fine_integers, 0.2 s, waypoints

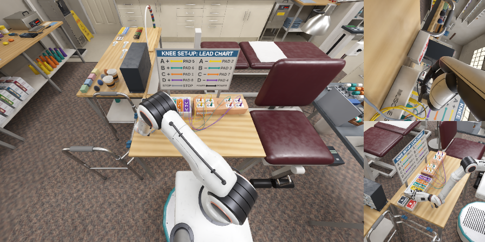R 713 341 91, 74 -61 -28, 64 77 1, 0, tips 24 54 155, 26 79 157, 9 64 89, -14 61 79, -32 60 72. Base. Head 0 54. Camera 14 158 858, 58 0 -81, 0 -100 0
71277,34060,9059,6482,17707,-4767,0,2447,5405,15490,2587,7925,15665,940,6375,8867,-1429,6123,7904,-3156,5971,7175,0,0,0,12,9510

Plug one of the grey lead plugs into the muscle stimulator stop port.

71227,33922,8695,6475,17728,-4805,0,2847,7205,14590,2887,6225,14665,937,6372,8877,-1442,6113,7870,-3070,5993,7139,3,0,0,4,9506
